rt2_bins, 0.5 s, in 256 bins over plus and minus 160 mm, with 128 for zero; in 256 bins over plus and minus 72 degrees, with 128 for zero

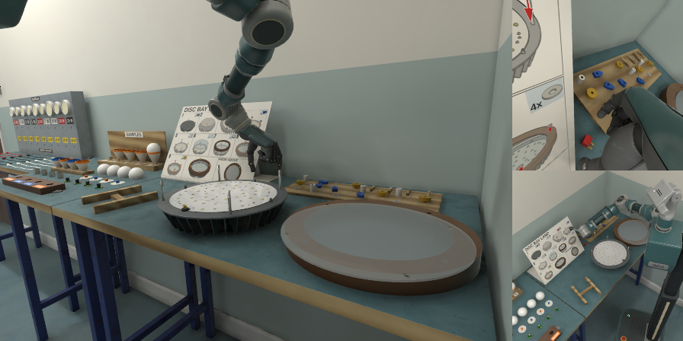R 584 -310 69, 12 2 -99, 6 -100 -1, 40, tips 15 10 125, 15 87 125, 6 43 74, -10 40 66, -22 40 59. Base. Camera -290 -474 249, 96 21 -21, 21 -98 -5

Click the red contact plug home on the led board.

0 129 129 115 128 128 128 225 129 144 126 130 110 126 128 128 126 128 128 127 128 128 128 128 128 128
